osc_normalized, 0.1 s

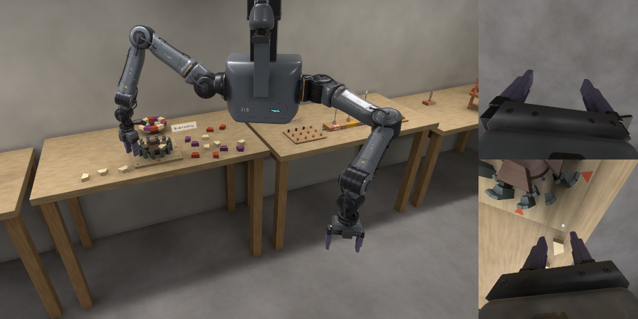R 81 -647 951, 0 1 -100, 49 87 1, 46. L 534 339 880, 0 0 -100, 0 100 0, 94. Base. Camera 1459 113 1782, -85 -13 -51, -14 99 -2

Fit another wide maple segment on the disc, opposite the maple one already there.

[0.078, -0.060, -0.049, -0.005, -0.001, -0.052, 0.02, 0.000, 0.000, 0.000, 0.000, 0.000, 0.000, -1.00, 0.000, 0.000, 0.000]
